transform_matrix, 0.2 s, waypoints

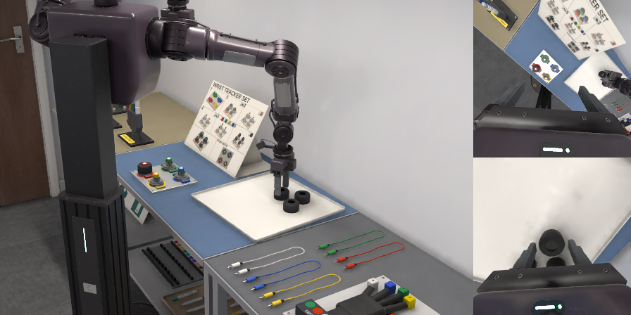R 348 -471 41, 0 0 -100, 100 -9 0, 65. L 440 -50 501, 0 0 -100, 0 -100 0, 110. Base. Camera -1547 -992 971, 87 32 -38, 34 -94 0
right matrix: 0.095 0.995 -0.001 0.348 0.995 -0.095 0.002 -0.471 0.002 -0.001 -1.000 0.041; gripper: 0.065
left matrix: 1.000 0.000 -0.002 0.440 0.000 -1.000 0.002 -0.050 -0.002 -0.002 -1.000 0.501; gripper: 0.110
base: 0.000 0.000 0.000

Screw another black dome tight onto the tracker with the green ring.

right matrix: 0.096 0.995 -0.001 0.347 0.995 -0.096 -0.002 -0.471 -0.002 -0.001 -1.000 0.031
left matrix: 1.000 0.000 -0.002 0.440 0.000 -1.000 0.001 -0.050 -0.002 -0.001 -1.000 0.501
